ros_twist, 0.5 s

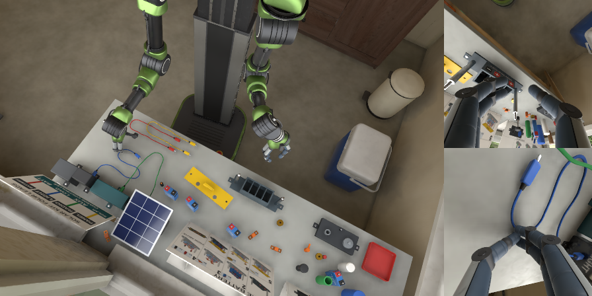R 482 -285 779, 36 -4 -93, 90 30 33, 0, tips 0 -5 146, 12 3 147, -12 2 147. L 322 399 941, 21 16 -96, -49 87 3, 34, tips 0 26 146, 12 -25 147, -12 -25 147. Base. Camera 843 241 2175, -36 -5 -93, -33 94 8

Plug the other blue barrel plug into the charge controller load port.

right_twist: {linear: {x: -0.096, y: -0.009, z: -0.001}, angular: {x: 0.22, y: -0.15, z: -0.77}}
right_gripper: {position: 0.000}
right_thumb: {thumb_x: 0.000, thumb_y: 0.000, thumb_z: 0.000}
right_index: {index_x: 0.000, index_y: 0.000, index_z: 0.000}
right_middle: {middle_x: 0.000, middle_y: 0.000, middle_z: 0.000}
left_twist: {linear: {x: 0.000, y: 0.000, z: 0.000}, angular: {x: 0.00, y: 0.00, z: 0.00}}
left_gripper: {position: 0.034}
left_thumb: {thumb_x: 0.000, thumb_y: 0.000, thumb_z: 0.000}
left_index: {index_x: 0.000, index_y: 0.000, index_z: 0.000}
left_middle: {middle_x: 0.000, middle_y: 0.000, middle_z: 0.000}
cmd_vel: {linear: {x: 0.000, y: 0.000}, angular: {z: 0.000}}
